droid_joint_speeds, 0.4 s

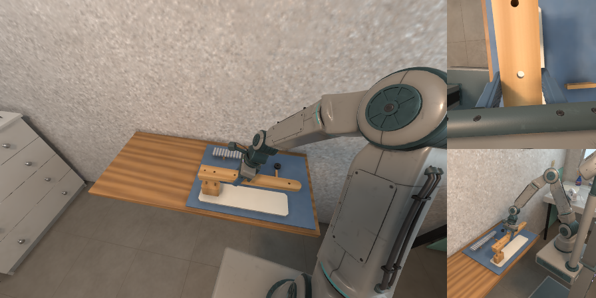R joints 8 27 38 124 10 27 101, 416 250 169, -5 37 -93, 99 12 0, 49. Torso joints 580. Base. Camera 0 175 772, 66 21 -72, 30 -95 0

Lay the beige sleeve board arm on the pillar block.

[-0.02, 0.02, -0.01, 0.01, -0.01, -0.03, 0.00, 0.64, 0.000, 0.000, 0.000, 0.000]
